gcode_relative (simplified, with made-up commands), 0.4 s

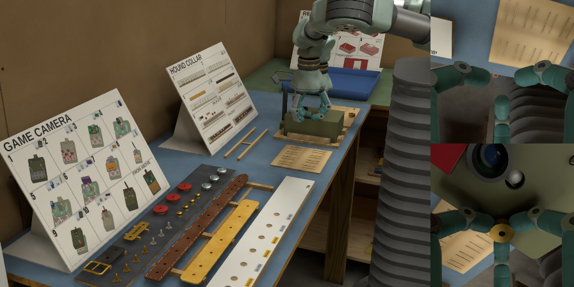R 427 10 87, -1 0 -100, -99 -16 1, 19, tips 0 -18 132, 16 8 132, -15 8 132. L 420 226 152, -1 -1 -100, 64 -77 0, 29, tips 0 23 133, 20 -11 133, -19 -11 133. Base. Camera 173 1632 663, 32 -87 -38, -94 -34 0

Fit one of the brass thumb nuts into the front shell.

T1 G91 G1 X0.4 Y-0.4 Z-1.1 A-0.6 B-0.2 C-37.3 S4.2
T2 G91 G1 X0.1 Y0.3 Z-0.1 A0.0 B0.0 C0.0 S29.3
